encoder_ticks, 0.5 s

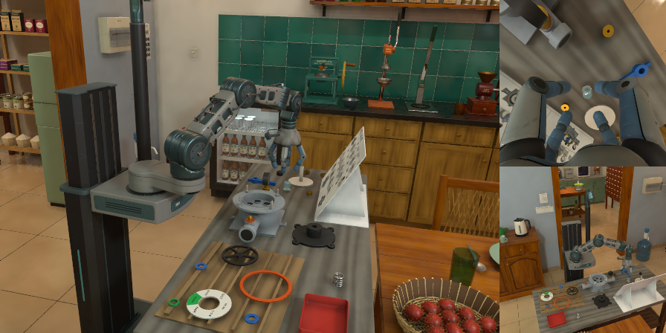R joints 10 -75 46 64 -1 71 -30, 435 416 125, -1 -1 -100, -10 100 -1, 64, tips 0 -41 157, 41 0 158, 0 42 157, -41 0 157. Torso joints 583. Base. Camera 815 -1187 705, -30 89 -34, 94 33 3
2165,1198,2573,2774,2041,2852,1701,64,0,-41,157,41,0,158,0,42,157,-41,0,157,583,0,0,2048

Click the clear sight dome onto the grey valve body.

2111,1248,2650,2736,2046,2805,1700,65,0,-42,157,42,0,158,0,42,157,-42,0,157,583,0,0,2048
